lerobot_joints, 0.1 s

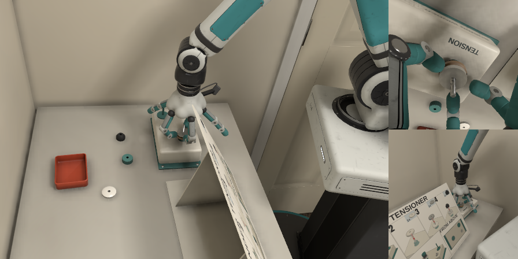R joints 0 26 121 0 34 -77, 501 -2 858, -1 0 -100, 22 98 -1, 42, tips 0 -29 132, 113 -36 129, 17 23 132, -17 23 132, -113 -36 129. Torso joints 660. Base. Camera 485 765 1550, -1 -75 -66, -99 -9 12
{"j1.pos": 0.2, "j2.pos": 25.7, "j3.pos": 121.2, "j4.pos": -0.3, "j5.pos": 33.5, "j6.pos": -77.4, "grip.pos": 27, "thumb_x.pos": 0.0, "thumb_y.pos": -29.3, "thumb_z.pos": 132.4, "index_x.pos": 112.9, "index_y.pos": -36.3, "index_z.pos": 129.0, "middle_x.pos": 16.9, "middle_y.pos": 23.3, "middle_z.pos": 132.4, "ring_x.pos": -17.1, "ring_y.pos": 23.3, "ring_z.pos": 132.3, "little_x.pos": -113.0, "little_y.pos": -36.3, "little_z.pos": 129.0, "t1.pos": 659.9, "forward.pos": 0.0, "left.pos": 0.0, "turn_left.pos": 0.0}

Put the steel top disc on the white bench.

{"j1.pos": 0.2, "j2.pos": 26.3, "j3.pos": 121.2, "j4.pos": -0.3, "j5.pos": 32.9, "j6.pos": -77.6, "grip.pos": 27, "thumb_x.pos": 0.0, "thumb_y.pos": -29.3, "thumb_z.pos": 132.4, "index_x.pos": 112.6, "index_y.pos": -36.4, "index_z.pos": 129.3, "middle_x.pos": 17.0, "middle_y.pos": 23.6, "middle_z.pos": 132.5, "ring_x.pos": -17.2, "ring_y.pos": 23.4, "ring_z.pos": 132.3, "little_x.pos": -113.0, "little_y.pos": -36.4, "little_z.pos": 129.0, "t1.pos": 660.0, "forward.pos": 0.0, "left.pos": 0.0, "turn_left.pos": 0.0}
